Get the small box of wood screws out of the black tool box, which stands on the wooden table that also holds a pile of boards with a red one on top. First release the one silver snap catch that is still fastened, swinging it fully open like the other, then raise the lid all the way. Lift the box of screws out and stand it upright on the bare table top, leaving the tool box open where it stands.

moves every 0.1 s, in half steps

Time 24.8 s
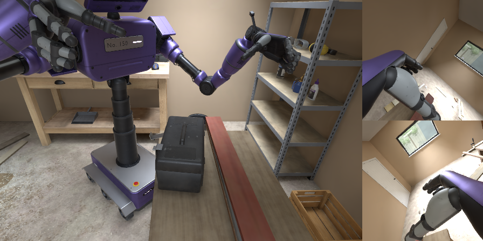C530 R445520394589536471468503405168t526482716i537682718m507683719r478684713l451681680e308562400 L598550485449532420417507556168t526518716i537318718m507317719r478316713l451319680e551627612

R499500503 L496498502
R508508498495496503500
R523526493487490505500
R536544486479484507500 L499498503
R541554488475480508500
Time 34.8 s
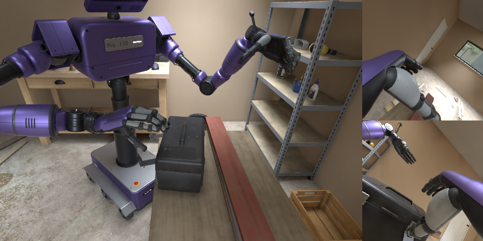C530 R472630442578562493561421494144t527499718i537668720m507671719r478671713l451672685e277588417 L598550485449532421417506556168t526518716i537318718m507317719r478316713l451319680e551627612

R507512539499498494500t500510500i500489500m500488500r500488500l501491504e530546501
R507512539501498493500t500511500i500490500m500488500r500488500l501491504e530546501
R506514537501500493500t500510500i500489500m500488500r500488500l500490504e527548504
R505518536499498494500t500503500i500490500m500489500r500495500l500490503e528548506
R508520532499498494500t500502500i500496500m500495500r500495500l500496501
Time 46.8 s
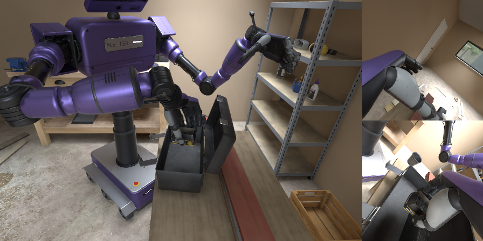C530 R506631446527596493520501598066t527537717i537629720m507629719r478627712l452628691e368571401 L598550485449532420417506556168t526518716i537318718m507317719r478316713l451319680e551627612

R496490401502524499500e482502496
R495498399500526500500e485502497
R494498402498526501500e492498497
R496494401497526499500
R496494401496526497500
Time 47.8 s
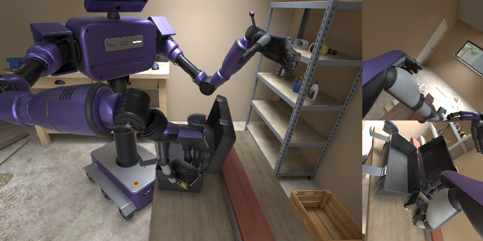C530 R504635389520597484564500577066t527537717i537629720m507629719r478627712l452628691e355570399 L598550485449532420417507556168t526518716i537318718m507317719r478316713l451319680e551627612

R502562438496520497500e517530507
R503580462495516498500e522538509
R504584478495514498500e522542511
R505584488495512498500e523544513
R503584489494510497500e524546512
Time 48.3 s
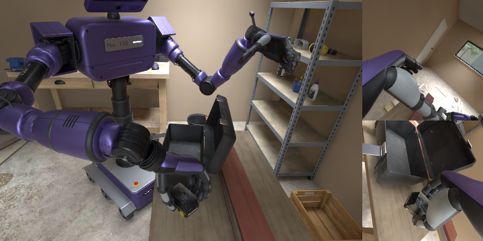C530 R505659379517597481574500567066t527537717i537629720m507629719r478627712l452628691e356578400 L598550485449532420417507556168t526518716i537318718m507317719r478316713l451319680e551627612

R503576494495508498500e525544514
R502558495496508497500t498524495m501492498e527538513
R502526499e522522511
R499502503
hold
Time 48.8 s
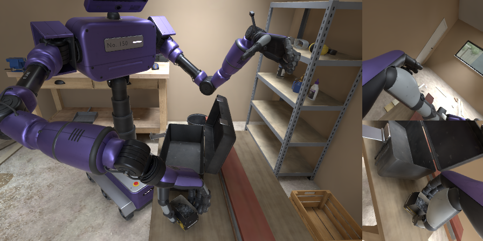C530 R506670377517596479577500563066t526537717i537629720m507629719r478627712l452628691e356583401 L598550485449532420417507556168t526518716i537318718m507317719r478316713l451319680e551627612

hold
hold
hold
R497504504
R497516504
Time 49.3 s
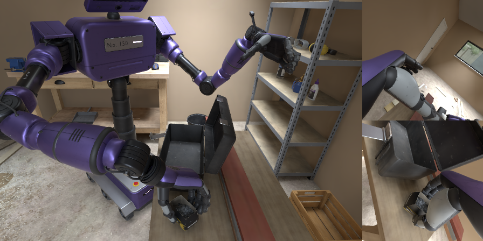C530 R506672377517596479577501564066t526537717i537629720m507629719r478627712l452628691e356584401 L598550485449532420417507556168t526518716i537318718m507317719r478316713l451319680e551627612

R499522503
R501516502
R499504503
hold
hold
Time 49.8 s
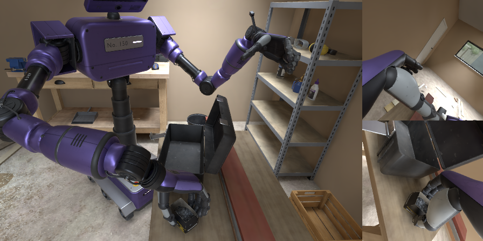C530 R506676377517596479577500564066t526536717i537628719m507629719r478627712l452628691e356586402 L598550485449532420417507556168t526518716i537318718m507317719r478316713l451319680e551627612

Rt500524495
R498500501t500518497i500489498m500494499r500498500
R498498501t500506499i500496499m500498499r500499500
R498496501t500499500i500501500m500501500r500501500l500501500
R498496501t500498500i500502500m500502500r500502500l500503500
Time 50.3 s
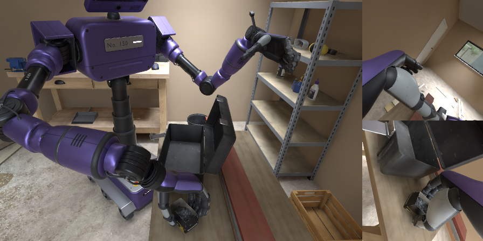C530 R506676377517596479577500564070t526534717i537630719m507630719r478628713l452628691e356586402 L598550485449532420417506556168t526518716i537318718m507317719r478316713l451319680e551627612

R498490501t499500500i500501500m500501500r500501500l500502500
R498468501t500499500i500501500m500502500r500502500l500502500
R498442501t500495500i500504500m500504500r500505500l500505500
R497422504t500487500i500513500m500513500r500514500l501512500e521472498
R496416505500502500500t500496500i500503500m500503500r500505500l500508500e516468496
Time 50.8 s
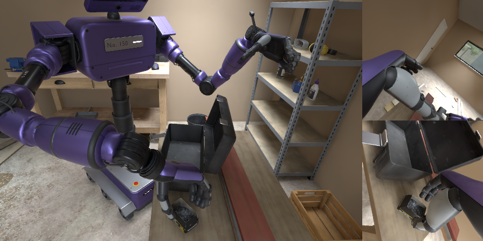C530 R506663378518596478577500563088t526526718i537639720m507640719r478639713l452639691e354581401 L598550485449532421417507556168t526518716i537318718m507317719r478316713l451319680e551627612

R488416508503506496500t500492500i500507500m500507500r500509500l500512500e497472495
R481418515505512493500t500497500i500502500m500502500r500504500l500506500e481482494
R468422521505520488500t500492500i500508500m500507500r500508500l500507500e450490494
R461430529507524483500t501497500i500502500m500502500r500502500l500502500e435496495
R457438531508524480500t501494500i500505500m500505500r500505500l500505500e429496498
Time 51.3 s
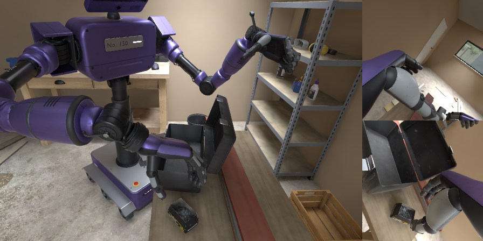C530 R500641383525594477587489548099t526519718i537645720m507645719r478645713l452649691e337573398 L598550485448532421418506556168t526518716i537318718m507317719r478316713l451319680e551627612

R457442531509524482500t500497500m500503500r500503500e431494502
R457444531509524482500t500495500i500505500m500505500r500505500l500504500e439496504
R458446533510522484500l500503500e445496506
R464452530509518486500t500496500i500503500m500503500r500503500l500503500
R470462525508514489500t500498500r500502500
